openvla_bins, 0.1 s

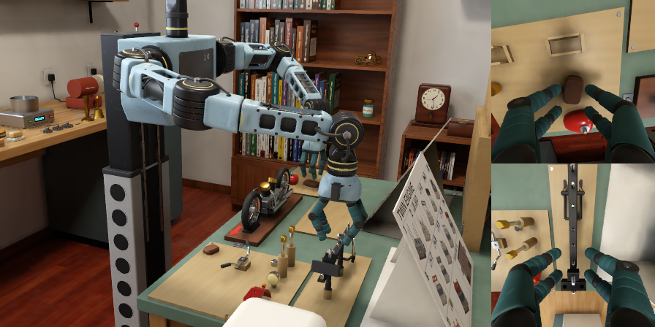R 190 146 1019, -2 95 30, 92 14 -38, 32, tips 19 -24 131, 19 24 131, -19 25 131, -19 -24 131. L 229 30 1672, -2 95 30, -53 24 -81, 32, tips 19 24 131, 19 -24 131, -19 -25 131, -19 25 131. Base. Camera 1370, 2 -96 -29

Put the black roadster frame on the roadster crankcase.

128 134 131 128 128 128 61 128 132 128 128 124 128 128 125 128 128 131 128 128 128 128 128 128 128 75 128 128 128 128 128 128 128 128 128 128 128 128 128 128 128
